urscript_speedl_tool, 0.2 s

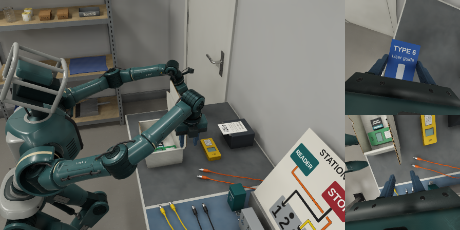R 58 748 900, -4 98 17, 97 0 23, 40. L 71 858 1377, 35 93 13, 32 1 -95, 74. Base. Camera 1796, 0 57 82, 100 0 0

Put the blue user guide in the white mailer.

speedl(in_tool([0.000, 0.000, 0.000, 0.00, 0.00, 0.00]), a=5) # right
rq_move(162) # right
speedl(in_tool([-0.058, -0.072, -0.195, -0.13, -0.04, 0.00]), a=5) # left
rq_move(107) # left
set_base([0.000, 0.000, 0.00])
